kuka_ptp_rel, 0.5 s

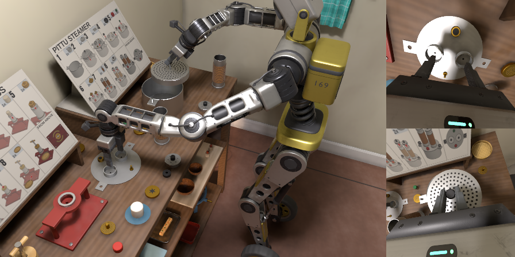R joints 84 7 -78 91 -133 95 77, 525 40 221, 61 0 -79, 0 -100 1, 21. L joints 60 39 -37 45 -129 94 -4, 549 452 52, 1 0 -100, 6 -100 0, 70. Torso joints 456. Base. Camera -80 1208 1051, 29 -68 -68, -92 -40 1

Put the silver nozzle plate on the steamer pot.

R: PTP_REL {A1 -2.42, A2 -4.83, A3 -2.68, A4 -9.30, A5 -3.05, A6 -5.70, A7 -1.32}
R: GRIP(0.9)
L: PTP_REL {A1 0.02, A2 -0.03, A3 -0.01, A4 -0.10, A5 -0.01, A6 -0.04, A7 -0.05}
